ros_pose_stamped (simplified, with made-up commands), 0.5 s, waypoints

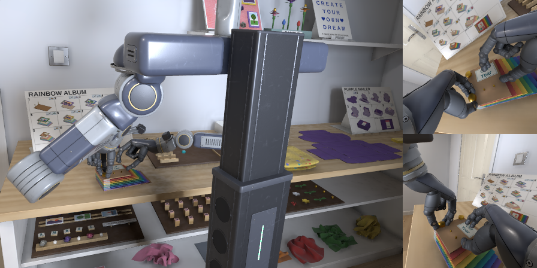R 421 122 70, 1 68 -73, 78 45 43, 31, tips 16 24 124, 24 70 125, 7 71 126, -10 40 66, -22 39 59. L 388 204 62, 0 1 -100, -98 -18 0, 16, tips 15 -30 124, 23 -61 125, 6 -61 125, -10 -40 66, -21 -40 59. Base. Camera -657 515 556, 79 -53 -30, -54 -84 6
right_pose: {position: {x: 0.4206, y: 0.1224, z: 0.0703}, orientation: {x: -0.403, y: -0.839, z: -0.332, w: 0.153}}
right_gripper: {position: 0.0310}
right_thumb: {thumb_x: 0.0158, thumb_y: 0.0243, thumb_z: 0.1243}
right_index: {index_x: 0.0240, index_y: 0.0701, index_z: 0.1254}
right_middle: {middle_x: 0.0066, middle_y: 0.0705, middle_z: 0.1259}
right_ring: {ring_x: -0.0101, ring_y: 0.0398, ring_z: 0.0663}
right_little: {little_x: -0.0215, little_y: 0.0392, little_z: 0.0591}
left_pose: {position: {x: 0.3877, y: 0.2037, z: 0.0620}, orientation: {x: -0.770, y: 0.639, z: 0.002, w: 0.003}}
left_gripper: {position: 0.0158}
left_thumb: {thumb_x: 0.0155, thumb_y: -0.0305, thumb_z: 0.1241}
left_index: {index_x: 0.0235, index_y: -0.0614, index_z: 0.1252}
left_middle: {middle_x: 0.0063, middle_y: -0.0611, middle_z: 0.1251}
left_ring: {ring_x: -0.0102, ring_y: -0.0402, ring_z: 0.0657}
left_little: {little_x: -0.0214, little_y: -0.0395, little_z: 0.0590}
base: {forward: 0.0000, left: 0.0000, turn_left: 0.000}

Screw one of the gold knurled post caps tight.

right_pose: {position: {x: 0.4207, y: 0.1231, z: 0.0643}, orientation: {x: -0.403, y: -0.841, z: -0.328, w: 0.150}}
right_gripper: {position: 0.0417}
right_thumb: {thumb_x: 0.0094, thumb_y: 0.0137, thumb_z: 0.1249}
right_index: {index_x: 0.0241, index_y: 0.0699, index_z: 0.1255}
right_middle: {middle_x: 0.0066, middle_y: 0.0706, middle_z: 0.1258}
right_ring: {ring_x: -0.0101, ring_y: 0.0398, ring_z: 0.0665}
right_little: {little_x: -0.0215, little_y: 0.0396, little_z: 0.0590}
left_pose: {position: {x: 0.3869, y: 0.2040, z: 0.0615}, orientation: {x: -0.522, y: 0.853, z: 0.002, w: -0.001}}
left_gripper: {position: 0.0000}
left_thumb: {thumb_x: 0.0186, thumb_y: -0.0590, thumb_z: 0.1121}
left_index: {index_x: 0.0213, index_y: -0.0461, index_z: 0.1190}
left_middle: {middle_x: 0.0056, middle_y: -0.0457, middle_z: 0.1185}
left_ring: {ring_x: -0.0102, ring_y: -0.0402, ring_z: 0.0611}
left_little: {little_x: -0.0204, little_y: -0.0395, little_z: 0.0555}
